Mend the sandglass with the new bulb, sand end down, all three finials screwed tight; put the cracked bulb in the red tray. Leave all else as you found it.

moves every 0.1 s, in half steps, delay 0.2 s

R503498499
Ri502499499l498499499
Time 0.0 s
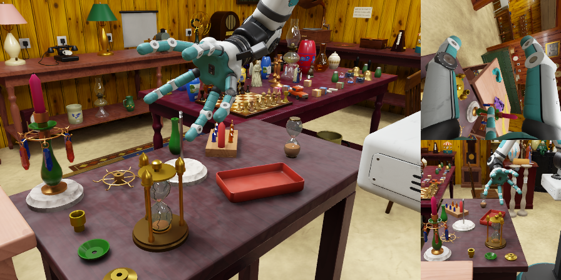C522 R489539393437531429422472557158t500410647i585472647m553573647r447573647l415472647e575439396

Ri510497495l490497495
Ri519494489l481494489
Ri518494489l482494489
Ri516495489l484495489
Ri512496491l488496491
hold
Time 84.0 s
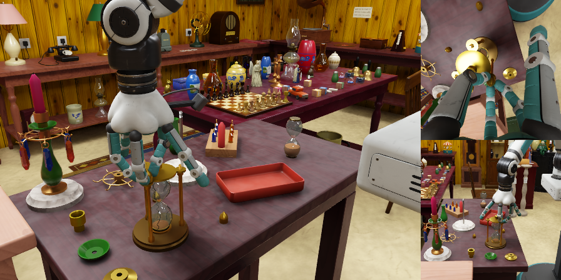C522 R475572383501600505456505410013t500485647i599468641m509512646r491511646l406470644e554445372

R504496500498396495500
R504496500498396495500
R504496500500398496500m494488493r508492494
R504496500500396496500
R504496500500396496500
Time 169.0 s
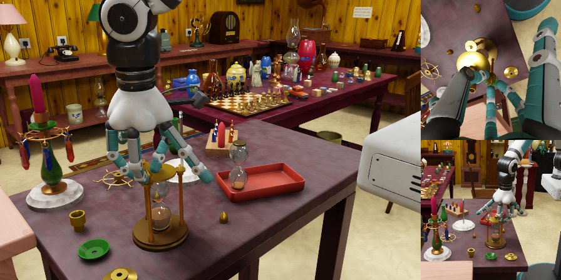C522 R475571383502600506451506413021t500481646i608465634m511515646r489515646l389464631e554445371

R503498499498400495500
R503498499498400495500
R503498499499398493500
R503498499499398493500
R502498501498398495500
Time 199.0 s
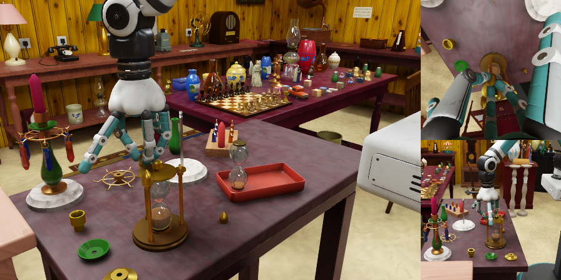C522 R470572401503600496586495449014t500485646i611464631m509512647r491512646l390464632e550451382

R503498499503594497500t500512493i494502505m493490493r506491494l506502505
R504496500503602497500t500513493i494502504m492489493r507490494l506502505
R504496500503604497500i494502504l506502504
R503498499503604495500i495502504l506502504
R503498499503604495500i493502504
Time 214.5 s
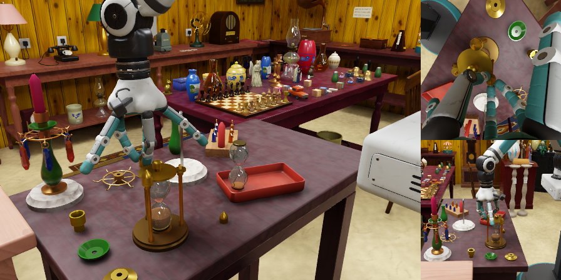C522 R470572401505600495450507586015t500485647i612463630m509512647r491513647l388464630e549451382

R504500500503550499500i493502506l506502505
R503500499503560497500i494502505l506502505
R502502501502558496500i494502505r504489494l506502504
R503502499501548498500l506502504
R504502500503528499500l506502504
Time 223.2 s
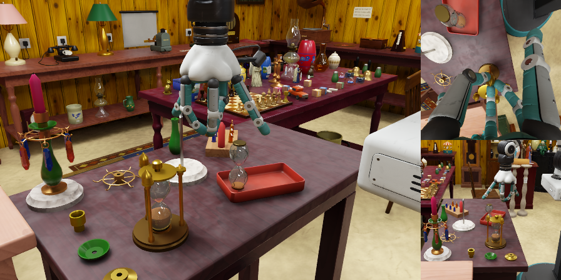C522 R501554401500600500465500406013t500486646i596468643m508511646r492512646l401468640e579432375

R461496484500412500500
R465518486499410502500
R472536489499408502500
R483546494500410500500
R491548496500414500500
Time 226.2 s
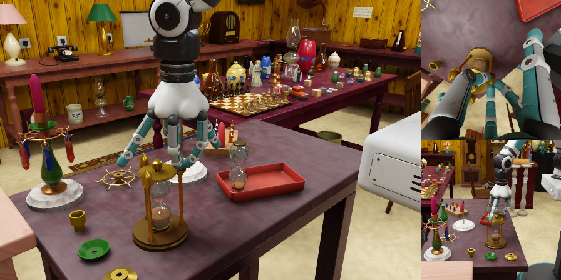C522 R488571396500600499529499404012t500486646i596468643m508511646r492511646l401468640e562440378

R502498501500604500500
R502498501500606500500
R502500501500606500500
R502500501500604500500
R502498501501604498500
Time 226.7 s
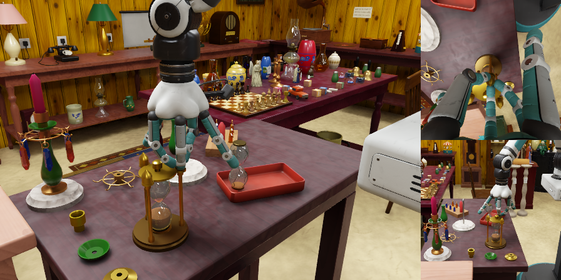C522 R488571396500600499436499424012t500485646i596468643m508511646r492511646l401468640e562440378

R504498502500604500500
R504500502500604500500
R504500502500604500500
R504498502500604500500
R504498500500604500500
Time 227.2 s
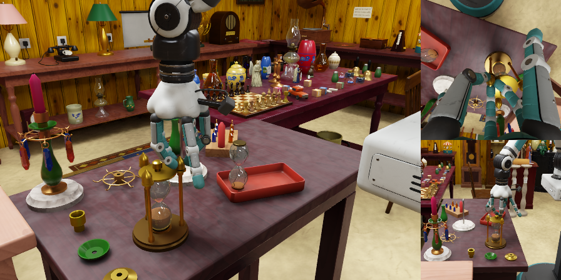C522 R488571396500600500401500512012t500485646i596468643m509511646r492511646l401468640e562440378

R504500500500604500500
R504500500500604500500
R504498500500604500500
R504498500500604500500
R504500500499604502500
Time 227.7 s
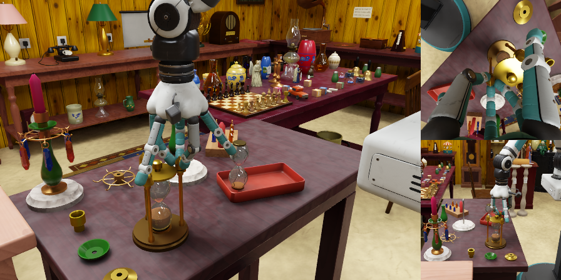C522 R488571396500600500456500590012t500485646i596468643m509511646r492511646l401468640e562440378

R504500500499604502500
R503498499498604499500
R503498499498604499500m493491493r504489494
R503498499500604500500
R503498499502604501500
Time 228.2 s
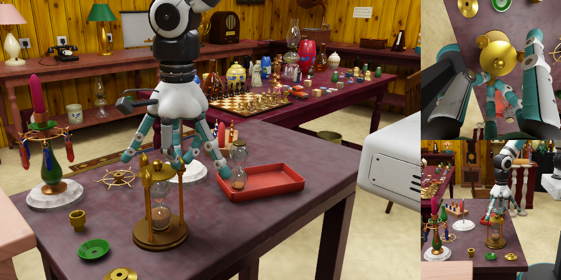C522 R488571396500600500552500585012t500485646i596468643m508511646r492511646l401468640e562440378

R503498499500602500500
R503498499500596500500
R503498499500586500500
R503498499500556500500
R503498499500522500500
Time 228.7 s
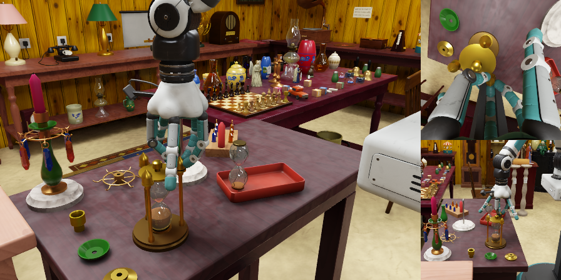C522 R488571396500600500600500507012t500485646i596468643m508511646r491511646l401468640e562440378

hold
hold
Rt500509495i503499498m496494496r503493496
Rt500502499i501500500m499499499r501498499
Rt500499500m500501500r500501500
R501498498501496503500r499500500
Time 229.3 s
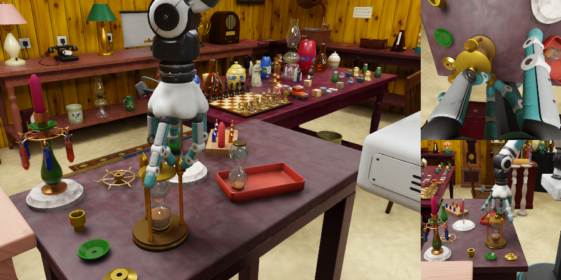C522 R488571396501600500600499490013t500485646i596468643m508511646r491511646l401468640e562440378

R503496499499486502500t500499500m500500499r499500500
R502492501500470500500i499500501m500500499r499500500
R502492501500440500500t500498500i501499499m501501500r499501500l498499499
R503496499500412500500t500499500i502499499
R503498499501402503500i503499498l498499498
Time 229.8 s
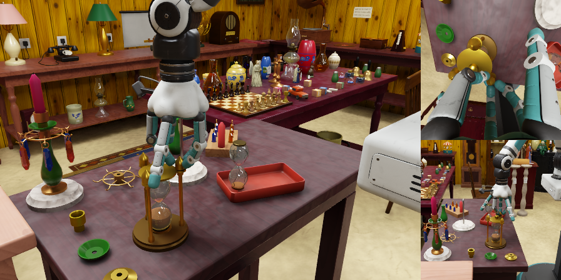C522 R488571396500600500600500508017t500483646i596468642m509513646r490513647l401468640e562440378

R503498499501400503500i506499496m501501500r499501500l495498496
R504498500500398500500i510497493m501501500r499501500l490497492
R504498502500398500500t500499500i513496489m501501500l489496491
R502498501501400503500r500501500l492497493
R503498499501400503500
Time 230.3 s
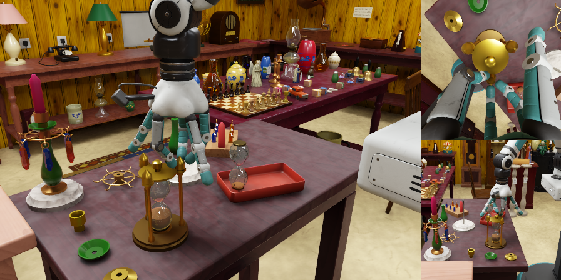C522 R488570396500600500552500586020t500482646i601467639m510514646r489514646l397467638e563440378

R504498500502400501500i505499496l496499497
R504498502502400501500i504499497
R502498501501400503500i504499496
R503498499501398503500i504499496l496499497
R503498499502398501500i504499496l496499496
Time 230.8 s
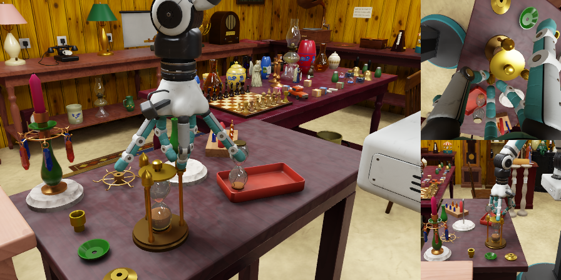C522 R488571396498600500460499591021t500481646i608465633m511515646r489515646l393465634e563440378

R503498499502400501500l496499496
R504498500502400501500i502499498
R504498502504400502500l498499498
R502498501504400502500
R503498499504400502500
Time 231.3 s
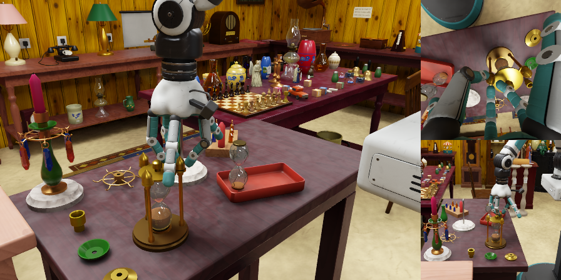C522 R488571396498600499402498519021t500481646i612464630m511515646r489515646l388464630e563439378

R503496499504400502500
R503496499504398502500
R503498499502398501500
R502498501504400502500
R502498501503400503500
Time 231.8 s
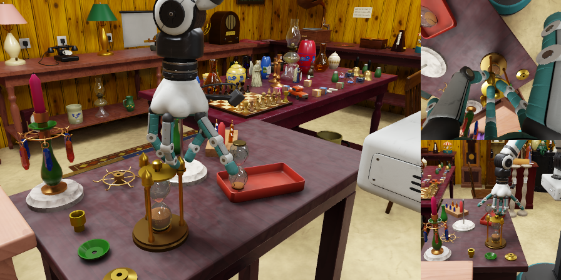C522 R488570396497600499429497430021t500481646i612463629m511515646r489515646l387463629e564439378

R504498500503400503500
R504498500504400502500
R503498499505400503500
R503498499505400503500
R503498499505400503500
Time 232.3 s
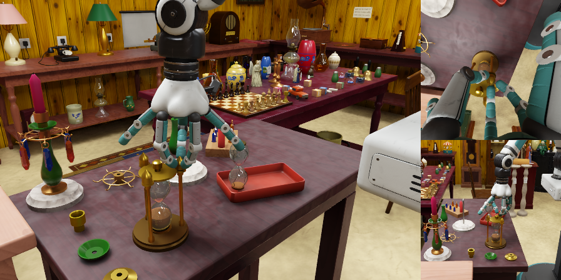C522 R488570396496600499517499401021t500481646i612463629m511515646r489515646l387463629e564439378

R504498500504400502500
R504500502504416502500
R502504501504444502500
R503504499502470501500
hold
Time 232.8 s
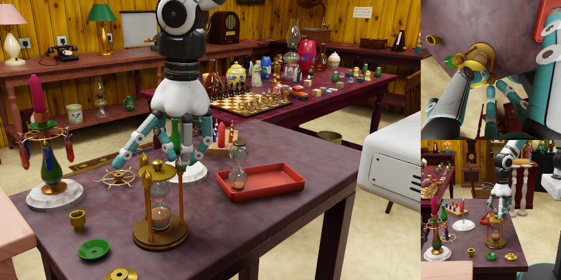C522 R488571396495600499586504449021t500481646i612463629m511515646r489515646l387463629e564439378

hold
hold
Rt500503500m498497500r502497500
Rt500505500m497496500
R503498499500502500500r503496500
Rt500505500m499500500r501500500
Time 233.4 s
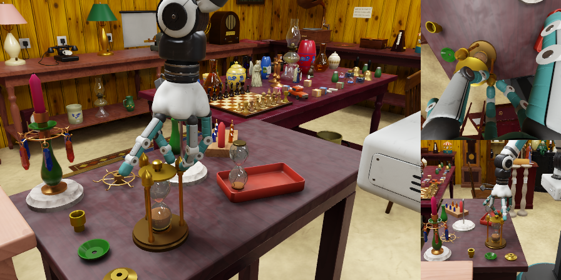C522 R488571396495600499590504456018t500483646i612463629m510514647r490514647l387463629e564439378

R502500501500502500500t500503498m498497498r502497498
R502500501500506500500t500508495i496501503m495493495r505494495l505502504
R504500500497528501500t500512492i494502505m492489492r507489493l506502505
R503498499497552501500i494502505r507489493l506502505
R503498499496576498500t500512493i494502505m491490493l506502505
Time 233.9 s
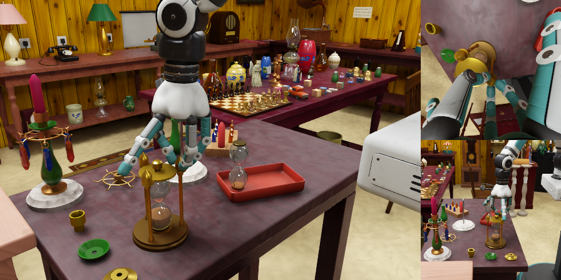C522 R488572396495600499587504451014t500486646i611464631m509512647r491513646l390464631e564439378

R503498499495594497500i494502505l506502505
R502498501494602499500i494502504l506502504
R503498499496604500500i494502504l506502504
R503498499496604498500i494502504r507490494l506502504
R503498499494604499500i493502504m492490493l507502504
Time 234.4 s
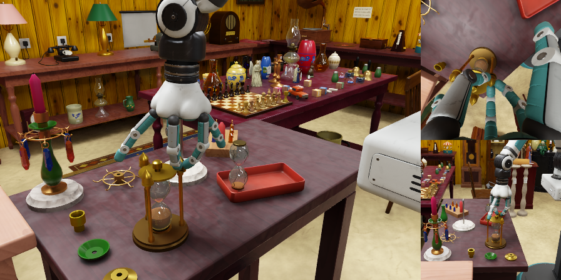C522 R488572396495600498524500403013t500486646i601467638m509512646r491512646l399467638e564439378

R503498499494604499500i493502504l507502504
R503498499494604499500i493502504l507502504
R503498499494604499500i495502503l506502503
R502498501494604499500
R502498501495604497500
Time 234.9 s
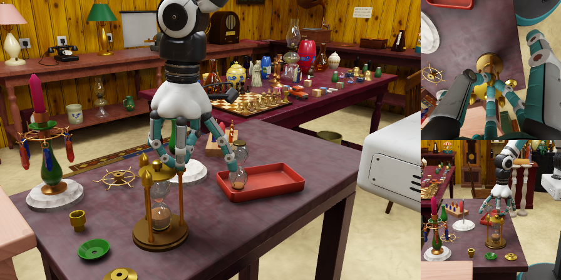C522 R488572396495600499432495427013t500486646i592470643m509512646r491512646l408470644e564439378

R503498499495604497500
R503498499496604500500
R502498501496604500500
R502498501494604499500
R502498501494604499500
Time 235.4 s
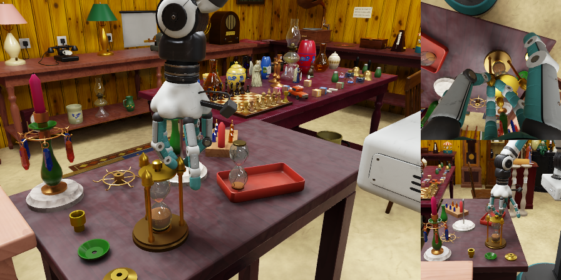C522 R488572396495600499402495518013t500486646i590471645m509512646r492512646l411471645e564439378

R502498501496604500500
R502498501496604500500
R502498501494604499500
R502498501494604499500
R502498501496604500500
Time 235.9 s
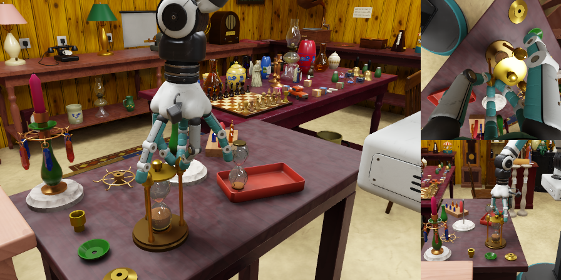C522 R488572396495600499462499592013t500486646i590471645m509512646r492512646l411471645e564439378

R502498501496604500500
R503498499496602500500
R502498501494602499500
R502498501494604499500
R503498499496604498500
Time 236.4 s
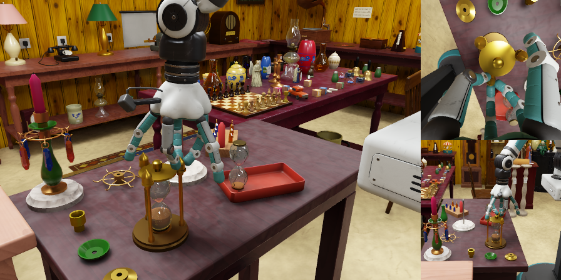C522 R488572396495600499556504583013t500486646i590471645m509512646r491512646l411471645e564439378

R503498499496604498500i499500500m492491494r508491493
R502498501496596500500
R502498501496584500500
R503498499497554501500
R503498499500522500500
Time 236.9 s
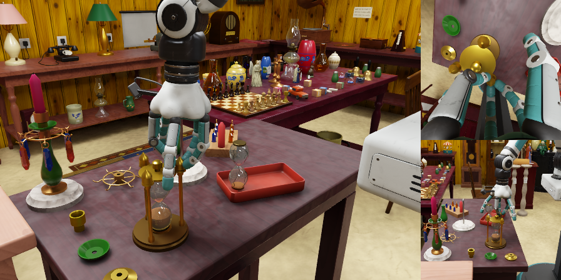C522 R488572396495600499600505502013t500486646i589471645m509512646r491512646l411471645e564439378

R502498501500504500500
hold
Rt500511494m492491494r507491494
Rt500505497m497496497r503496497
Rt500499500m501500500r501500500
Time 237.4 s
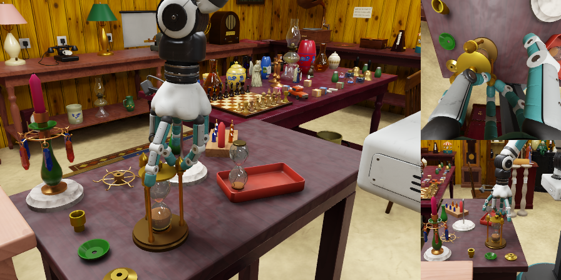C522 R488572396495600499599505485015t500485646i589471645m509513647r491513646l411471645e564439378

Rr500501500
R503498499500498500500t500499500m500501500
R503496499500488500500m500501500r500501500
R504492500502476501500t500498500i502500499m501502500r499501500l498500499
R504492500502450501500m501501499r499501499
R504494500504418502500t500499500i503499499l497499499
R504498502505402503500t500499500i512496493r499501500l489496494
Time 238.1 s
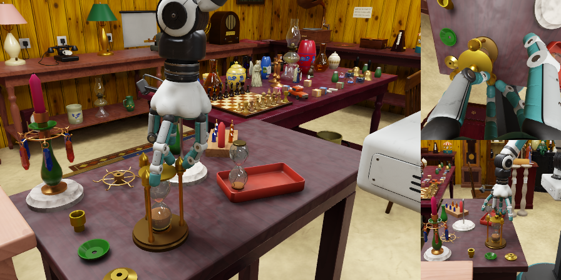C522 R488571396495600499600505507019t500483646i590471644m510515647r490514646l410471644e564439378

R503498499505400503500i516495490l487495492
R503498499505400503500i515495490m500500501l487496492
R503498499505398503500t500499500i512496491l488496491
R504498500505398503500l491497492
R504498502506398501500i505498496l494498494
